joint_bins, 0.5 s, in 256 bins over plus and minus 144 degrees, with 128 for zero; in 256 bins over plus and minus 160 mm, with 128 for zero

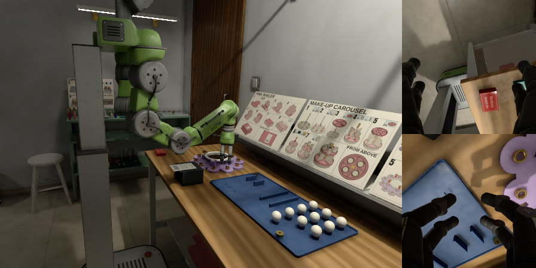R joints -11 -8 54 72 109 161 64, 485 -115 108, 1 1 -100, 55 84 1, 33, tips 18 -24 147, 18 24 147, -18 24 147, -18 -24 147. L joints 63 -18 84 47 118 150 -143, 269 564 151, 0 0 -100, 95 -31 0, 126, tips 18 74 147, 18 -74 147, -18 -74 147, -18 74 147. Torso joints 701. Base. Camera -130 -1120 539, 41 88 -25, 91 -42 4

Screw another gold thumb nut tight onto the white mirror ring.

143 122 134 127 130 126 112 66 128 128 128 128 128 128 128 128 128 128 128 128 128 128 128 128 128 128 128 255 128 128 128 128 128 128 128 128 128 128 128 128 128 128 128 128
